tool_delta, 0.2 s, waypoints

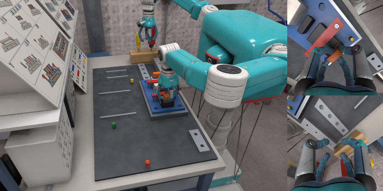R 27 437 1119, 0 100 0, -19 0 98, 42, tips 0 -28 123, 29 0 123, 0 28 123, -28 0 123. L 110 538 719, 7 99 9, 98 -8 20, 31, tips 0 20 122, 12 0 119, 0 -23 122, -12 0 120. Base. Camera 636, 0 60 80, 100 -1 0

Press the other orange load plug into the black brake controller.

R501500501500500500499t500500500i500500500m500500500r500500500 L499499510499500500485t500467476i467500469m500545463r533500468 B500500500
